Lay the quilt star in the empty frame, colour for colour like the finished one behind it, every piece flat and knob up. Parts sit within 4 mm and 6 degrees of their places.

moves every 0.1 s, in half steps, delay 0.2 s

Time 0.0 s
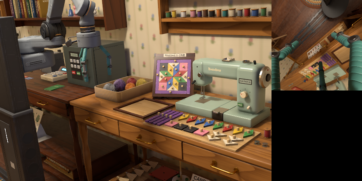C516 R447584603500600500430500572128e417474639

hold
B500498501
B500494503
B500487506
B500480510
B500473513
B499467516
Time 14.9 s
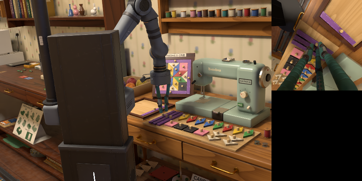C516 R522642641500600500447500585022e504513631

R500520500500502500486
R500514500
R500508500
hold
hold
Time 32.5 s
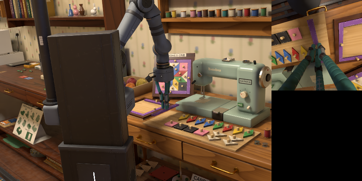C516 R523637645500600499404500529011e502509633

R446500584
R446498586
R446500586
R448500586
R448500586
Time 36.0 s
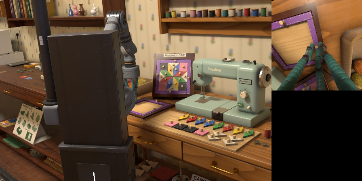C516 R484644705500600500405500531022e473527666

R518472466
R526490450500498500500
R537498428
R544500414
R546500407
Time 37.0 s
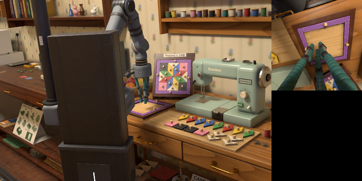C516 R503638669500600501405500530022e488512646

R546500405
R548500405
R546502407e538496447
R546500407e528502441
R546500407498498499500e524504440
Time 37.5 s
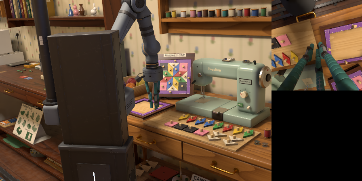C516 R516638644499600501404499530022e499509632

R546500407e524502440
R540500417e526500448
R535502429e526502456
R527504445
R519508460
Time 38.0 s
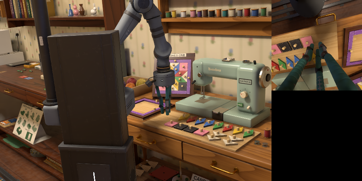C516 R527638621500600501404499529022e507509616

R513512478
R507514488
R503510495498498501500
R500504500
hold
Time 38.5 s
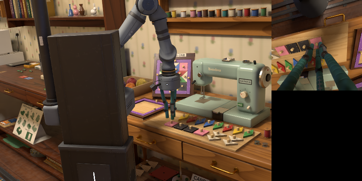C516 R530641615500600501404499528022e512511613

hold
hold
R500514500
R500526500
R500526500
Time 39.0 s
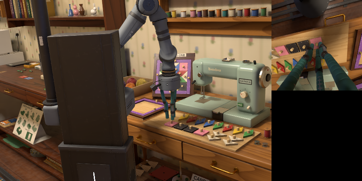C516 R530642616499600500404499528022e513512613

R500520500499500498486
R500512500
R500506500
hold
hold
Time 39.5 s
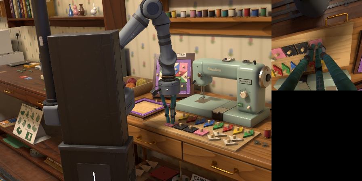C516 R530647616500600500404500528012e516516614

R500488500
R498472501
R493460506500502500490
R488458516
R477468531
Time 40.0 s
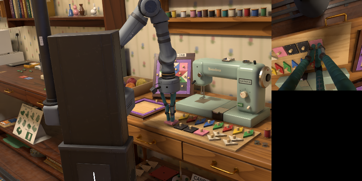C516 R530642616500600500404500528011e511512613

R466482546e447492528
R455492565
R444498577
R439500584
R440500586502500501500
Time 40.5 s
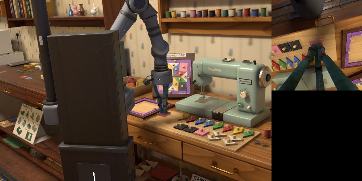C516 R519637630500600499404501529011e498509622

R439500584
R439500584502502501500
R439500584
R438500586
R438500586
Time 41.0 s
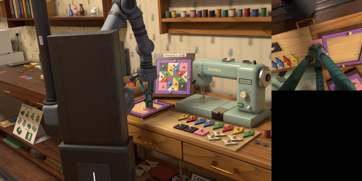C516 R503637652500600499404500530011e484510635

R439500584
R441500582
R441500582502502501500
R445500574
R455500564
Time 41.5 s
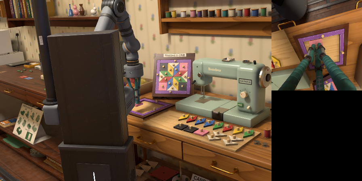C516 R486637675500600499405500530011e470514647

R467504548
R478510535
R487514522
R492516510
R499512502
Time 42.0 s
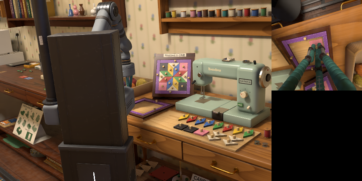C516 R477639686500600500405500530011e465518653

R500506500
hold
hold
R502512499
R502524499
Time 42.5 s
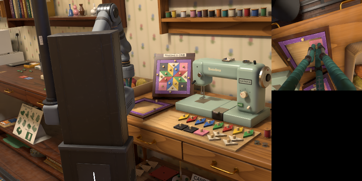C516 R477641687500600500405500530011e465519654

R502526499
R500520500
R500516500
R500512500500500500511
R500508500
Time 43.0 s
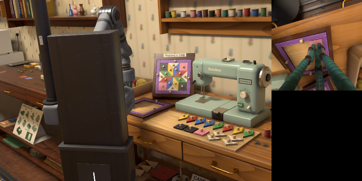C516 R477646687500600500405500530011e466523657

hold
hold
hold
hold
R500484500
R500470500
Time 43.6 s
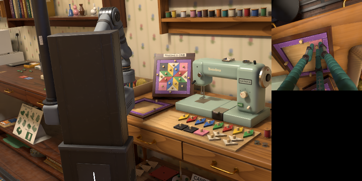C516 R477647687500600500405500530022e466523657

R504460493
R512460482
R525472469
R535488454
R549498435500498500500
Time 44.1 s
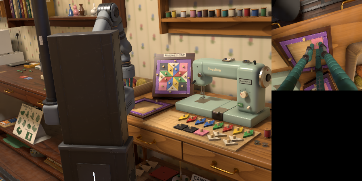C516 R479639684500600500405500530022e467516652

R558500423e539486459
R565500415
R565500415
R567500414498500499500
R565502415
